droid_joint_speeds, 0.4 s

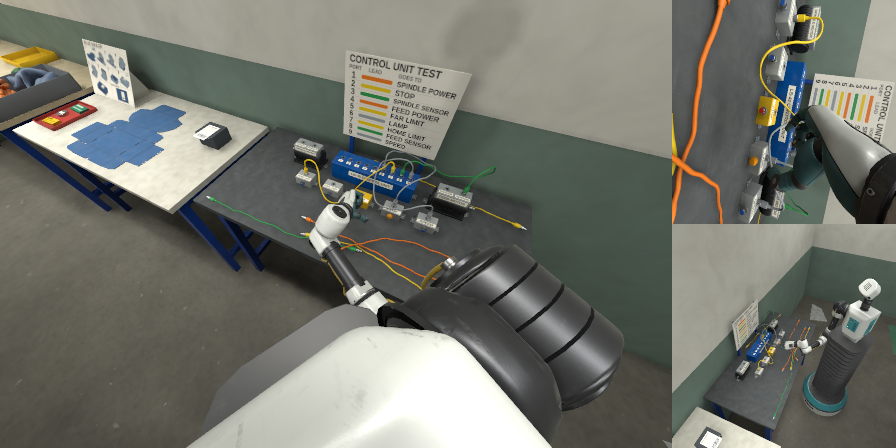R joints 2 1 93 -53 -67 4, 415 -388 108, -19 -76 -62, 97 -23 -2, 43, tips 15 7 119, 15 87 120, 6 44 74, -10 40 66, -21 40 60. Torso joints 438. Base. Head -33 55. Camera 52 -43 730, 48 -31 -82, -54 -84 0

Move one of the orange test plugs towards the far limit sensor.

[0.03, 0.03, 0.28, 0.73, -0.17, -0.06, 0.55, 0.000, 0.000, 0.000, 0.000, 0.000, 0.000, 0.000, 0.000, 0.000, 0.000, 0.000, 0.000, 0.000, 0.000, 0.000, 0.000, 0.000, 0.000, 0.000, 0.00, 0.00]
